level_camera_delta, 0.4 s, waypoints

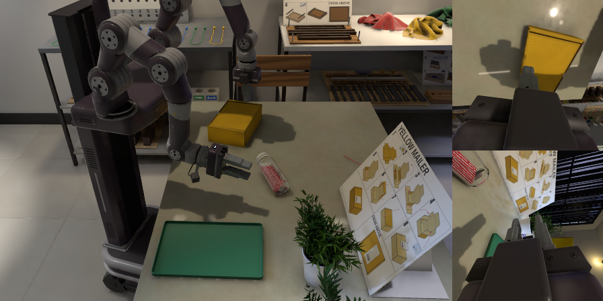R 41 731 957, 92 14 -36, 13 -99 -5, 30. L 60 693 1360, 0 100 0, -94 0 33, 0. Base. Camera 1628, -2 57 82, 100 3 0

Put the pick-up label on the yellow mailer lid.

R500501499500500500500 L500501499500500499501 B494455501
